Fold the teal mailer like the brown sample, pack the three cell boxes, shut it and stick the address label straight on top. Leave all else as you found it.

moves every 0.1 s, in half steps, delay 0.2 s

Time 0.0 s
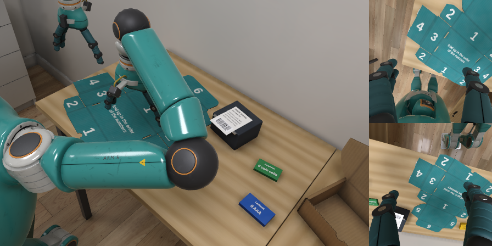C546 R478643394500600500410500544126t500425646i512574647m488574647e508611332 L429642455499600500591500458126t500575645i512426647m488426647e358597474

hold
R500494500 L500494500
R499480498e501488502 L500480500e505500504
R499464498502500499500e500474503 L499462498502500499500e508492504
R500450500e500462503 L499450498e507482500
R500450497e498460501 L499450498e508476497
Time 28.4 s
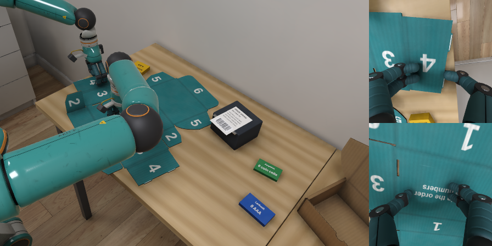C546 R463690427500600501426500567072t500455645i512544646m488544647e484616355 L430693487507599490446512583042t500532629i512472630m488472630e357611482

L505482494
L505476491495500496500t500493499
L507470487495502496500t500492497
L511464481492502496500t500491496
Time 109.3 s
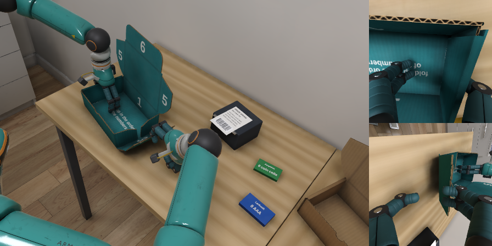C546 R494675389459573555456432559040t500471630i512528630m488528630e494631287 L445690454502600498440503580070t500546645i512456645m488461645e375612477

R499540506
Lt500498500
R501502502 Lm500498500
hold
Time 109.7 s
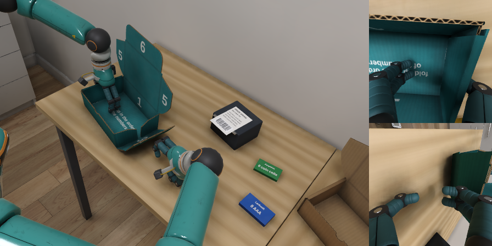C546 R496685388459573555456432559040t500471630i512528630m488528630e492636286 L445690454501600498440503580070t500546645i512456645m488460644e376612477

hold
hold
hold
R500504500
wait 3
R480502507496500498500
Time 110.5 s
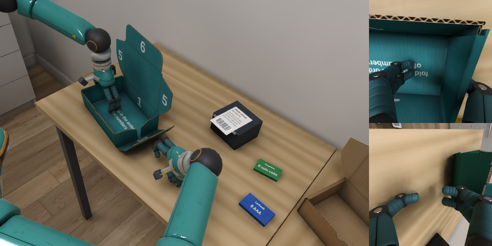C546 R495685387459573555456432559040t500471630i512528630m488528630e492636286 L445690454501600498440503580071t500546645i512456645m488458644e376612477

R459500516495500496500e504488505
R456490529502500499500
R466478538510500503500
R472474542515498506500
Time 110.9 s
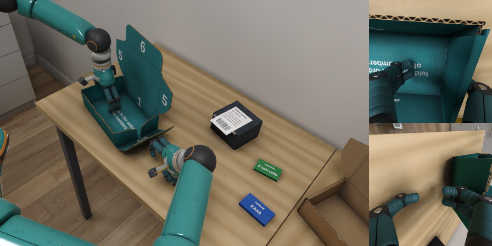C546 R491685389460575553455434560040t500471630i512528630m488528630e492635286 L445690454501600498440503580071t500546645i512457645m488458644e376612477

R473472544518498507500
R470474543516500505500
R471472545515500503500
R471476548510500500500
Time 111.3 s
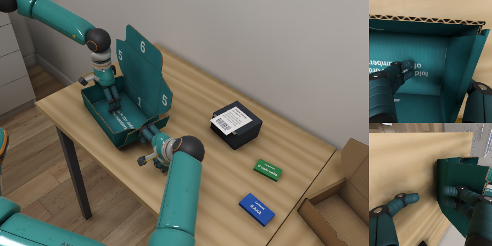C546 R484680397458568560457427553040t500471630i512528630m488528630e493637289 L445690454501600498440503580071t500546645i512457645m488458644e376612477

R469484549505500494500
R468490550499502486500e512488541
R469496552495502481500e514480547
R471502548490504477500
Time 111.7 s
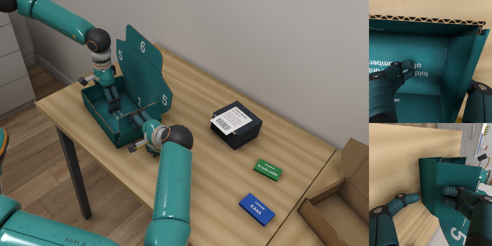C546 R477675407458564565457423547040t500471630i512528630m488528630e493639294 L445690454501600498440502580071t500546645i512457645m488458644e376612477

R476506538486504475500
R484508525480506470500
R491512515474510467500i500504503
R495514509472512466500i500505504
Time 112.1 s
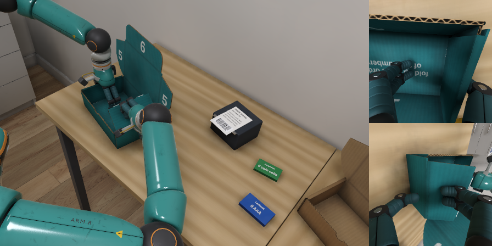C546 R471674416471573561446434552039t500471630i512525628m488528630e496635305 L445690454501600498440502580071t500546645i512457645m488458644e376612477

R496516508472512466500
R496520505474512467500i500505504
R498526504479512466500i500505503
R501532502487510470500
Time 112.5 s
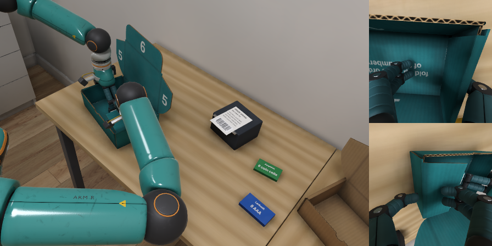C546 R470676418495587548437460566039t500471630i512527630m488528630e497629318 L445690454501600498440502580071t500546645i512457645m488458644e376612477

R503532500496508475500
R503520500502504486500
R500510500i500499500
Ri500498499
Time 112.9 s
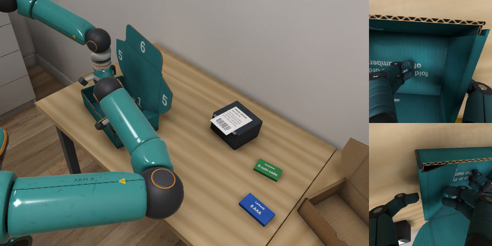C546 R470682418519590540435480574042t500471630i512532632m488528630e495629328 L445690454501600498440502580071t500546645i512456645m488458644e376612477

Ri500497499
Rt500504500i500502500m500496500
R503506500499500498500t500505500m500495500
R502510499
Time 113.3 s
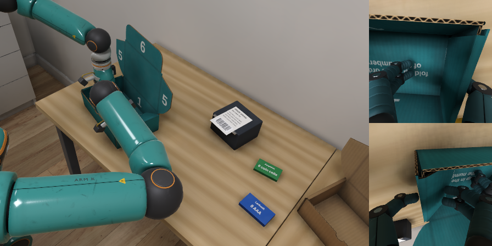C546 R470683418519589541435480573042t500471630i512531632m488528630e495630328 L445690454501600498440502580071t500546645i512456645m488458644e376612477

R500512500498500497500m500495500
R498514501499500496500t500497500m500495500
R498514501t500497500i500499500m500500501
R499516498499502498500t500501499i500496499m500499500
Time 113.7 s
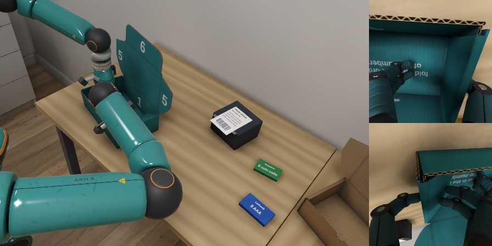C546 R470684418522589540435482574037t500474630i512534632m488522630e494630329 L445690454501600498440502580071t500546645i512456645m488458644e376612477

R500516497498502497500
R502516499
R502516499498502497500i500498499m500498500
R502516499t500502500m500497500
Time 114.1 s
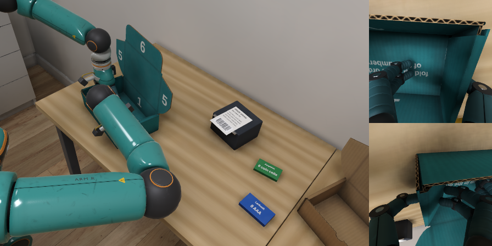C546 R469686418524589540435484574035t500474629i512531631m488522630e494631329 L445690454501600498440502580071t500546645i512456645m488458644e376612477

R503516498498502497500
R505516496i500498499
R504516499498500497500t500502499m500496499
R504514499498502497500t500503499i500497499
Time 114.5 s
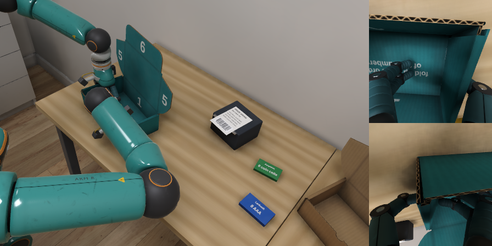C546 R469689417526588539436486575032t500476629i512529630m488522630e493633330 L445690454501600498440502580071t500546645i512456645m488458644e376612477

R504510499t500503499m500495499
Rt500503499i500497499
Rt500503499i500497499m500495499
Rt500504499i500497499m500495499
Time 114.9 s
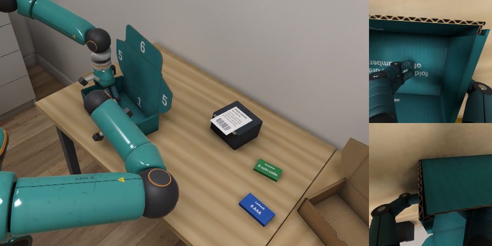C546 R470690417528588538436487576027t500479628i512526629m488519629e493634330 L445690454501600498440502580071t500546645i512456645m488458644e376612477

Rt500504499i500497500m500494499
Rt500504499i500497500
Rt500505499i500497500m500493498
R501500502t500506498i500496499m500492497
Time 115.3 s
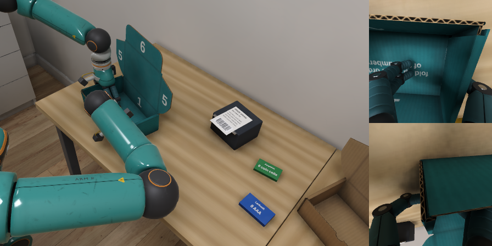C546 R470690417528588538436488576022t500481628i512523629m488518630e493634330 L445690454501600498440502580071t500546645i512456645m488458644e376612477

Rt500507497m500491496
R503500500499500498500t500508497i500496499m500490496
R503498500m500489496
R503498500497502500500t500509496i500495499m500488495
Rt500510495i500494498m500487494
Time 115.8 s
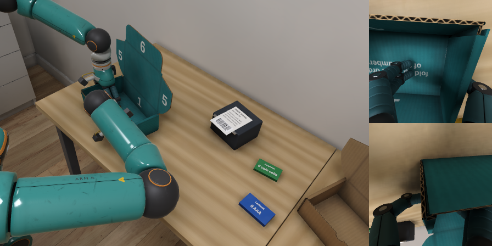C546 R470690416528588537436488576021t500482628i512521629m488518631e493633330 L445690454501600498440502580071t500546645i512456645m488458644e376612477

R504498502t500511494i500493497m500486493
R506498501499500498500
R504496499499502498500t500512493i500492497m500485493
hold
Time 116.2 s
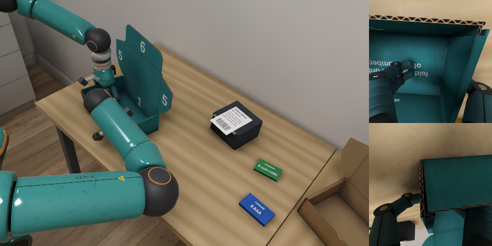C546 R470690416529589536436490576020t500482629i512521629m488518631e493633331 L445690454501600498440502580071t500546645i512456645m488458644e376612477

R503496500
R504496499499500498500
hold
R503496498497502500500
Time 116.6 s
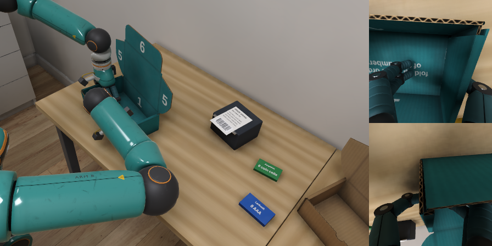C546 R471689416530589536437490577019t500483629i512520629m488517631e493633331 L445690454501600498440502580072t500546645i512456645m488458644e376612477

R502496499497502500500t500513492i500493497m500485492
R503496500
R503496500499500498500
R503494500t500512492i500494498m500485492
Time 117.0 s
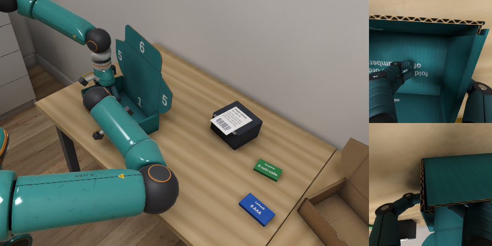C546 R471689416530589534437492577014t500485629i512517629m488515631e493632332 L445690454501600498440502580072t500546645i512456645m488458644e376612477

R500494500499502498500
R500494500
R500494500t500513492i500496499m500485492
hold
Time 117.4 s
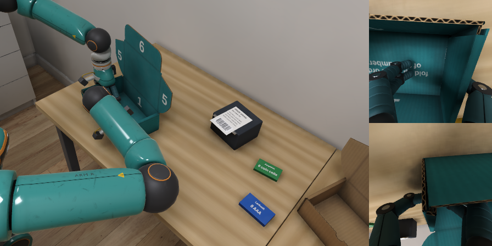C546 R471689416532589533438493578011t500486629i512515628m488513630e493632332 L445690454502600498440503580071t500546645i512456645m488458644e376612477

hold
R501496502t500513492i500496499m500485492
hold
hold
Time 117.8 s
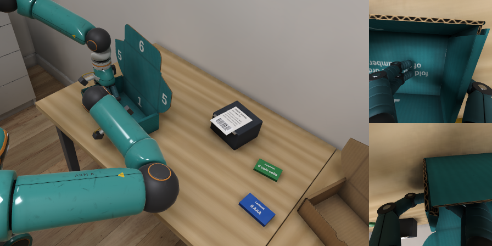C546 R471689415532589533438493578008t500487629i512513628m488511630e493632332 L445690454502600497440503580071t500546645i512456645m488458644e376612477

Rt500513491i500497500m500486492
L496514501
R500500503 L494480502
R500506503 L495438504
R499512498498502501500 L500404500i500500501
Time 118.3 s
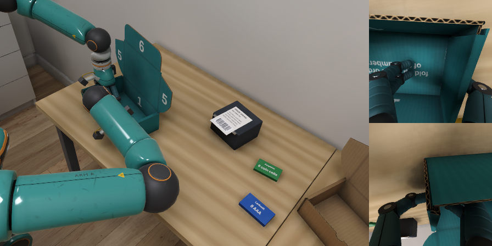C546 R471688415532589533438493578005t500488629i512511629m488510631e493632332 L445690454502600497440503580071t500546645i512456645m488458644e376612477

R499514496t500512492i500498500m500486492 L502400496499500498500t500500501m500498502
Rt500509494i500500501m500488494 L509420488489500489500
R499508498t500511493i500499500m500487493 L518442481476498478500
Rt500512492i500497499m500486492 L522462476466498468500
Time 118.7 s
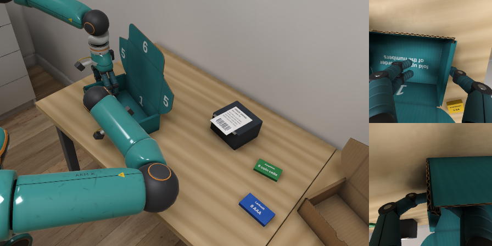C546 R472689416532589533438493578004t500489629i512511629m488510631e493632333 L445673455501600499440502580071t500545645i512456647m488457645e374604477

Rt500513491i500496498m500485491 L525472473459498461500
L526478472455498459500
L528478471455498459500e450532513
L531482468457496460500
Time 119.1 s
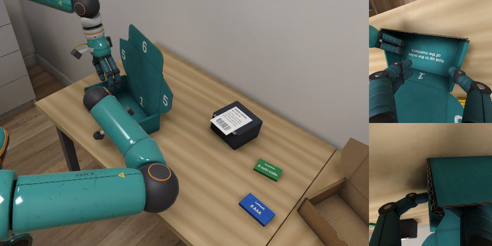C546 R472689416532589533438493578005t500489629i512512629m488510631e493632333 L450663449523595477443532576072t500545646i512456647m488456646e364605480

L537484466457496460500
L542488463455498459500
L545492460457498457500
L547494459458498459500
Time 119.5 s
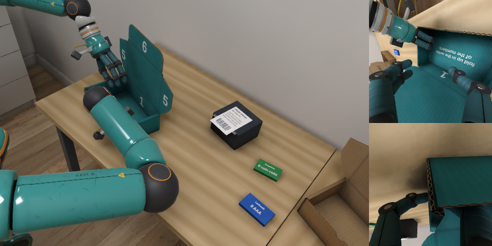C546 R472689416532589533438493578005t500489629i512512629m488510631e493633333 L457658441549572451457569558072t500545646i512456647m488456646e355613483

L549496455457496460500
L550498454460496465500
L549502452468498469500
L550506447480498480500
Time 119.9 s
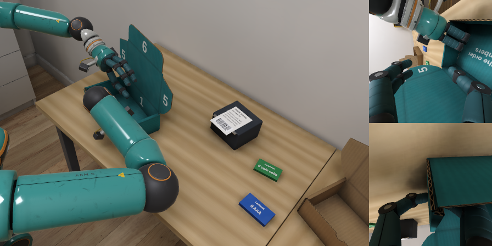C546 R472689416532589533438493578005t500489629i512512629m488510631e493633333 L469656431568531434484595528072t500545646i512456647m488456646e356638479

L549512442491498492500
L545514447
L536520455
L520522474500500500500
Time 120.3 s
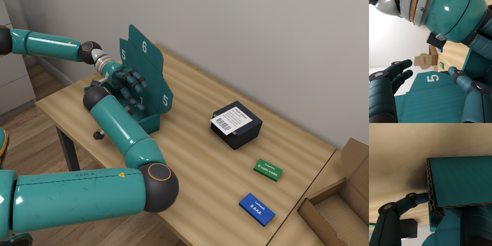C546 R472689416532589533438494578005t500489629i512512629m488510631e493633333 L479656421572514432495599516072t500545646i512456647m488456646e363648473

L505526491
L501528502
L501526502
Ri500497499m500484490 L502520499
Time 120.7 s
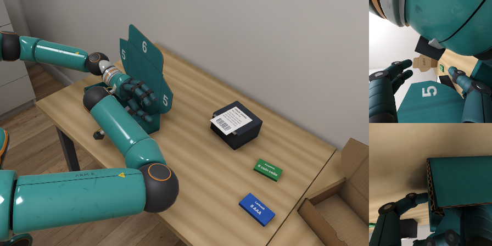C546 R472689416532589533438493578005t500489629i512512629m488510631e493633333 L484661415572514432496599516072t500545646i512456647m488456646e369651470

Lt500505499
Lt500508499
Lt500510499
Lt500512500
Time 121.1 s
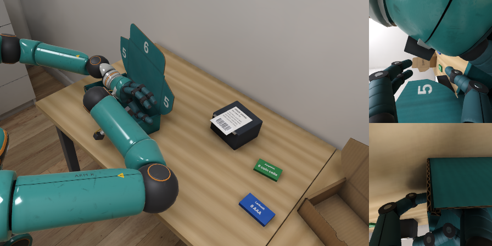C546 R472689416532589533438493578005t500489629i512512629m488510631e493633332 L484663415572514432496599516064t500538645i512456647m488456646e369652469

Lt500513500
Rt500510494i500500501m500487492 Lt500514500
Rt500509495i500501501m500488493 Lt500515499
Rt500508495 Lt500515499
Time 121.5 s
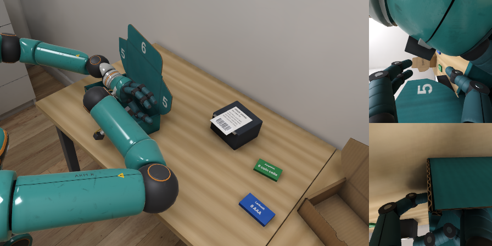C546 R472689416532589533438493578005t500489629i512512629m488510631e493633332 L484663415572515432495599516066t500539645i512456647m488456646e369652470

Rt500507496i500501501m500489494 Lt500515499
Rt500506496i500501501 Lt500515499
Rm500490494 Lt500515499
Rt500505497i500498497m500491495 Lt500515499
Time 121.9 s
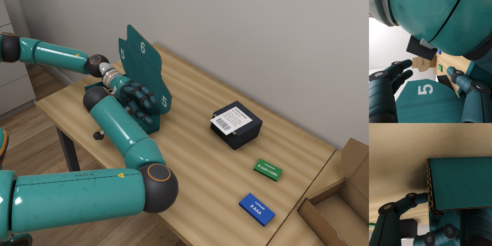C546 R472690416532589533438493578005t500489629i512513631m488510631e493633332 L484662415572515432495599516069t500542645i512456647m488456646e369651470

hold
Rt500505498i500499498 L500524503t500515498
Ri500501501 L500538503
L498550504
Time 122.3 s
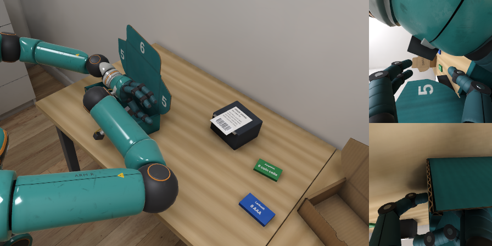C546 R472690416532589533438493578005t500489629i512512629m488510631e493633333 L484662415572515432495599517071t500544646i512456647m488456646e369651470

L498558504
Ri500499499 L498560504t500522498
R504502502 L504498502500500500500t500527498
Lt500533498
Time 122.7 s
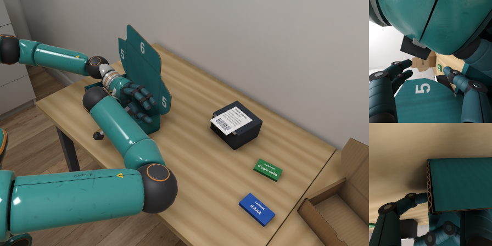C546 R471690416532589533438494578006t500489629i512513630m488510631e493633332 L484664415572515432496598517060t500533645i512456647m488456646e369653469

Lt500529497
Ri500500501
Lt500516497
L497504502t500513498
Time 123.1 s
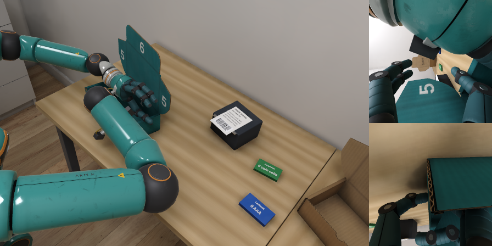C546 R472690416532589533438493578006t500489629i512513629m488510631e493633333 L484661415572515433495598518078t500551645i512456647m488456646e369650471

Ri500499499 L490474507494502499500t500511498
L474456525t500508498
R500502500 L450460556t500494501
L433482577t500486502
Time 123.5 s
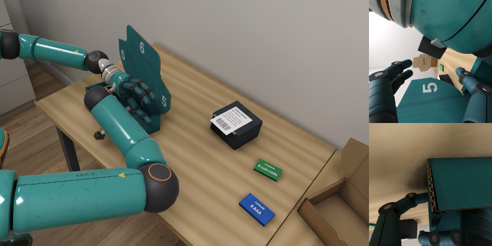C546 R472690416532589532438494578006t500489629i512513630m488510631e493633333 L483658416572514432496599516088t500562644i512456647m488456646e369649471

Rt500503498i500501500m500492495 L426492585t500485502
L426492585
L426492585
Ri500499499m500492496 L443494567t500498500
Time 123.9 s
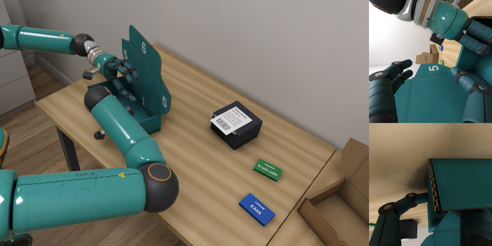C546 R472690416532589532438494578006t500489629i512514630m488510631e493633333 L469653433572513432496599515075t500548645i512456647m488456646e354646476

Rt500504498 L471498535
Rt500504499
Ri500500501
hold
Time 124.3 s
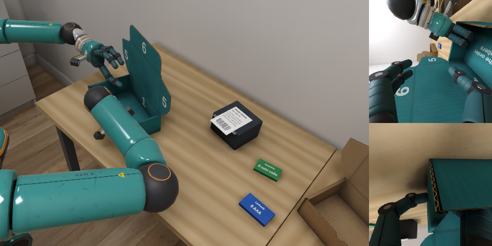C546 R472690416532589532438494578006t500489629i512514629m488510631e493633333 L459652444572513432496599515072t500546646i512456647m488456646e342644478

L500502500
Rt500503499i500500499m500493496
Rt500502499m500494497 L501504502
hold
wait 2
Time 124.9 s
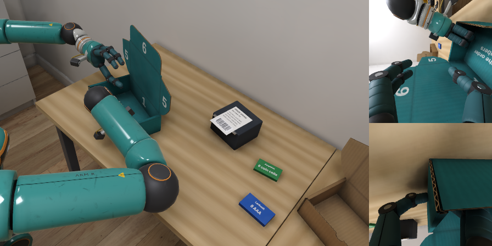C546 R472690416532589532438494578006t500489629i512514630m488510632e493633333 L459652444572513432496599515072t500545645i512456647m488456646e343644478

Rt500501499m500497498 L468500534518512504500
Rt500501500m500499500 L438498568538526506500e485450517
Rt500499500i500501500m500501500 L425496583545532506500e488440517
R500500500498500501500t500497500i500503500m500503500 L424500581545532509500e494440515
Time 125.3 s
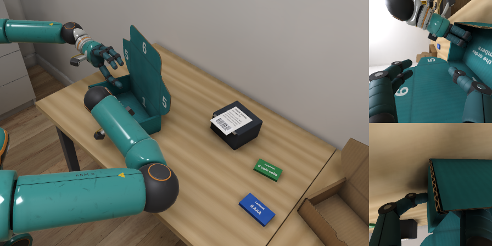C546 R472690416532589533438493578007t500488629i512514629m488511632e493633333 L454652448568520429496597524072t500545645i512456647m488456646e341639479

R501492502488500514500t500495500i500505500m500504499 L424498581547532509500
R502482503477502526500t500492500i500508500m500510499 L425500580547532509500
R502474506472502532500t500488502i500510501m500513500 L433502580546532507500
R501476504472500532500i500506501m500510500 L440504576546532507500
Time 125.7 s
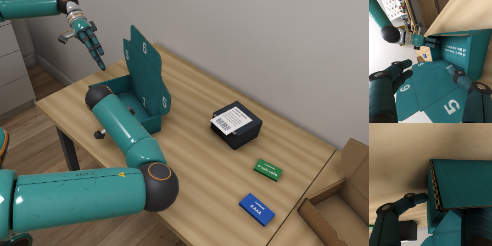C546 R472689416526593527439494579014t500485629i512518629m488514631e493630334 L438652465549548427500583555072t500545645i512456647m488456646e340627482

R500486503483500521500 L455508573545532509500
Rt500498500 L465512570547532509500
Rt500499499 L474518565547532509500
Rt500500499 L480518563546530507500
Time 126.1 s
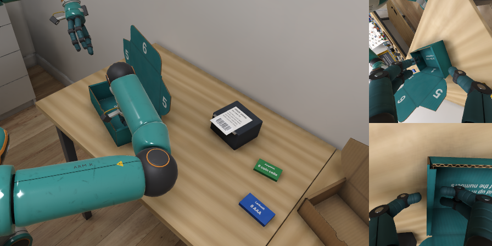C546 R472685416509599511440497580034t500474630i512525630m488525631e492628339 L425654482529573438512562578072t500545645i512456647m488456646e344619483

R500500500 L492520562546530507500
L505522562546532507500
L524526560546532507500
L538528556546530507500
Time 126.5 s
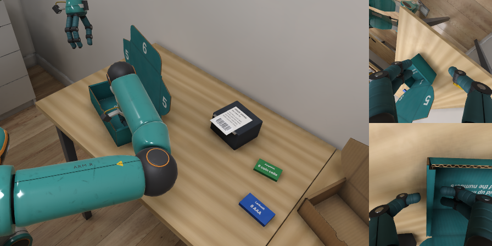C546 R472685416510599511440497580034t500474629i512525630m488526631e492628339 L421658494515589458526538589072t500545645i512456647m488456646e348616483

L553530555546530507500
L555528551543530507500
L536518530528520504500
L513506510511506501500
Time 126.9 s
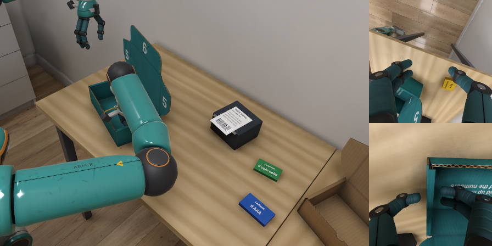C546 R472685416510599511440497580034t500474629i512525630m488526631e492628339 L430665509501600491549507587072t500545645i512456647m488456646e364615481

hold
hold
hold
hold
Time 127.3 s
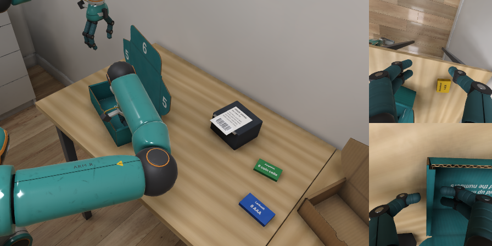C546 R472685416510599511440497580034t500474629i512525630m488526631e492628339 L432666512499600500554501584072t500545645i512456647m488456646e366615480

hold
R499500498
hold
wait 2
Rt500498502i500502502m500501501
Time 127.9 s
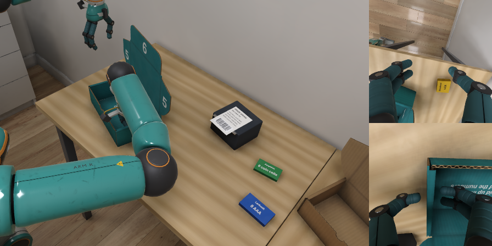C546 R472685416510599511440497580034t500474629i512525630m488526631e492628338 L432666512499600500553501585072t500545645i512456647m488456646e366615480

Rt500489510i500513511m500512510
Rt500473517i500530517m500530516
Rt500462513i500537513m500537513
Rt500468506i500530505m500530505
Rm500516501
Rt500489499i500511499m500510499
